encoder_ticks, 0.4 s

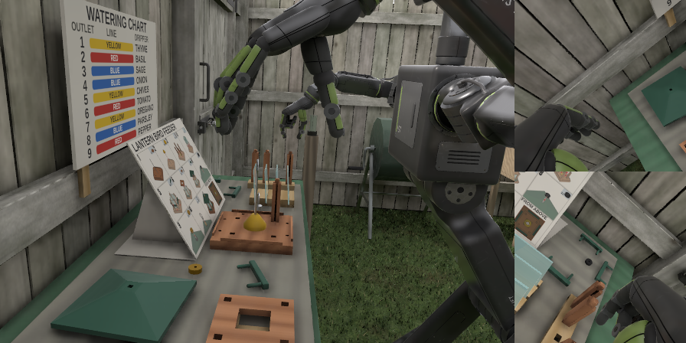R joints 100 106 -94 126 78 -61 22, 360 -431 1033, 1 0 -100, 100 2 1, 21, tips 15 22 124, 15 72 126, 6 44 74, -10 40 66, -21 39 60. L joints 52 90 -13 90 90 -92 0, 387 543 1210, 0 0 -100, -100 0 0, 96, tips 15 12 123, 21 -106 124, 4 -106 125, -13 -107 122, -28 -104 102. Torso joints 450. Base. Camera 382 971 1271, 7 -96 -26, -100 -8 4
3181,3252,983,3479,2938,1358,2294,21,15,22,124,15,72,126,6,44,74,-10,40,66,-21,39,60,2637,3071,1904,3068,3071,999,2045,96,15,12,123,21,-106,124,4,-106,125,-13,-107,122,-28,-104,102,450,0,0,2048

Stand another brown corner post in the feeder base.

3140,3258,931,3480,2877,1435,2323,21,15,22,124,15,72,125,6,44,74,-10,40,65,-21,39,60,2637,3071,1904,3069,3072,1000,2045,96,15,12,123,21,-106,124,4,-106,125,-13,-107,122,-28,-104,102,450,0,0,2048
